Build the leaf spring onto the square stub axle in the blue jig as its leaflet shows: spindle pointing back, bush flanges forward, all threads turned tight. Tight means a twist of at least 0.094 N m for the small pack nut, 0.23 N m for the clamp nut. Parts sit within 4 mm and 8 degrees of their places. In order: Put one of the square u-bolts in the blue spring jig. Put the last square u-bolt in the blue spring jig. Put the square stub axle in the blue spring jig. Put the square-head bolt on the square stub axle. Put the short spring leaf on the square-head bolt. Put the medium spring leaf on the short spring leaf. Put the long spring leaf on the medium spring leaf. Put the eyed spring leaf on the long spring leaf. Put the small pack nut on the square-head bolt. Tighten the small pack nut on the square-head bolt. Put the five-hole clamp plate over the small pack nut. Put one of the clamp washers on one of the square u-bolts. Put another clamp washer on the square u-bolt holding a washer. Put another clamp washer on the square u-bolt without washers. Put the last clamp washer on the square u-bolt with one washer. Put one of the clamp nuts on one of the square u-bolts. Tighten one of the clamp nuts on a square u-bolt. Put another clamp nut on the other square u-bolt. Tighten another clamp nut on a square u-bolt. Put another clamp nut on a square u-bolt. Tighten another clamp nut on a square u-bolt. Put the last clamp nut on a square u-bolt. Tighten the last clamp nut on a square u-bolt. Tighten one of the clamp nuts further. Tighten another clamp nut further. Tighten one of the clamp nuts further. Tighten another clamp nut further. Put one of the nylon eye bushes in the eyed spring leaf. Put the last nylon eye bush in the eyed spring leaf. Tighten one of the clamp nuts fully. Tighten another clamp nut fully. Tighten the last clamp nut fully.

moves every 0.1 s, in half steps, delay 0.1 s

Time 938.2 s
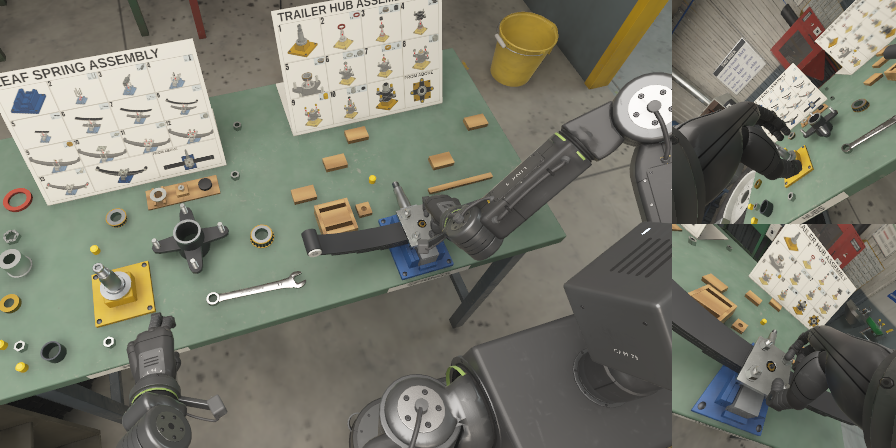C561 R555713368499600507481493598021t514516591i514563592m505537562r492534555l482533550e614626365 L440694302488591541527543414036t512485604i519436605m506436605r492466556l482467550e490648203

R613456546496476499500i499506501e664470487
R618460546496474499500e686502481
R616462545497474497500e703542476
R616464545497474497500e707574462
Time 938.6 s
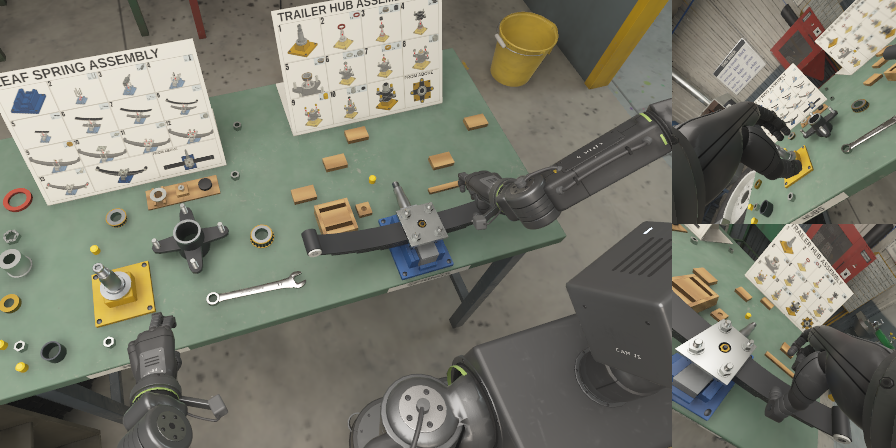C561 R573706375498600505468494595032t513509592i512571593m505537562r492534555l482533550e643621363 L440694302488590541527543414036t512485604i519436605m506436605r492466556l482467550e490648203

R617464547496474499500e696594442
R619464548498474499500e675604425
R621466549498474499500e649604413
R622466547497474497500e617588409
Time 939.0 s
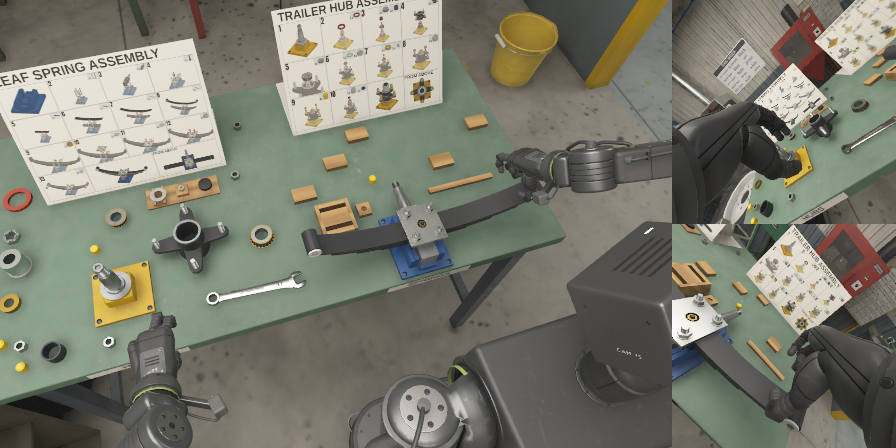C561 R596698384498600503451497587032t512509592i512571593m505537562r492534555l482533550e678636354 L440694302488591541527543414036t512485604i519436605m506436605r492466556l482467550e490648203

R619464548497474497500
R610466545499476497500
R597470539499478497500
R576476530499482497500
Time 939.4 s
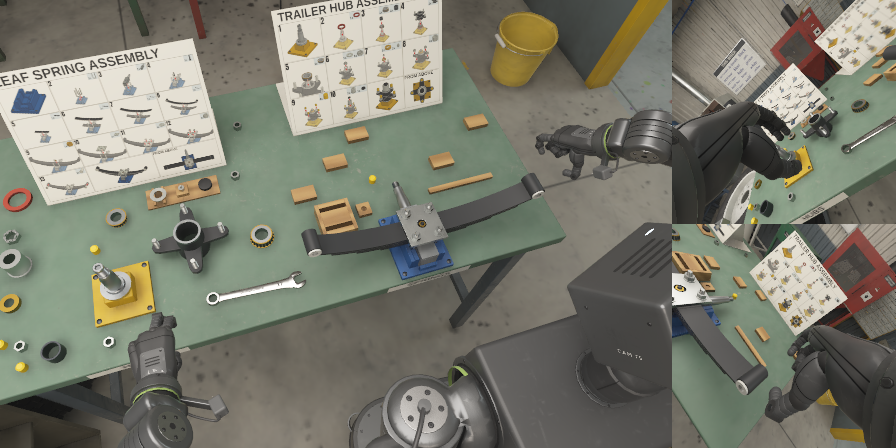C561 R614693392499600501440498580032t512509592i512571593m505537562r492534555l482533550e696650339 L440694302488590541527543414036t512485604i519436605m506436605r492466556l482467550e490648203

R554482521499488497500
R532488512499492497500
R517494507
hold
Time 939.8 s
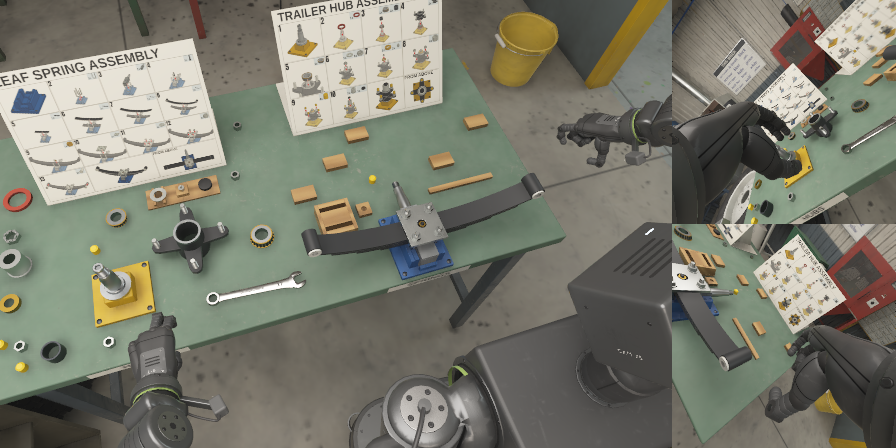C561 R625690396499600500433500574032t512509592i512571593m505537562r492534555l482533550e699654333 L440694302487591541527543414036t512485604i519436605m506436605r492466556l482467550e490648203

R504500501
hold
hold
hold
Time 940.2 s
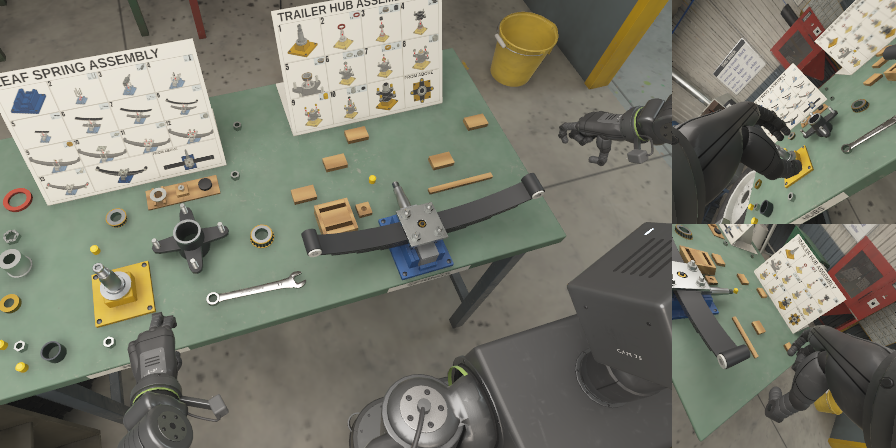C561 R626690397500600500433500574032t512509592i512571593m505537562r492534555l482533550e700654333 L440694302487591541527543414036t512485604i519436605m506436605r492466556l482467550e490648203

R501498498
hold
hold
hold
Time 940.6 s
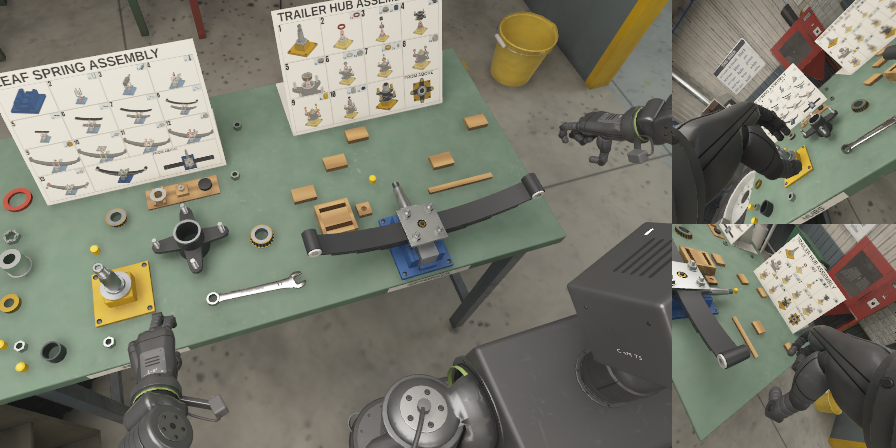C561 R626689397500600500433500574032t512509592i512571593m505537562r492534555l482533550e700654333 L440694302487591541527542414036t512485604i519436605m506436605r492466556l482467550e490648203

done
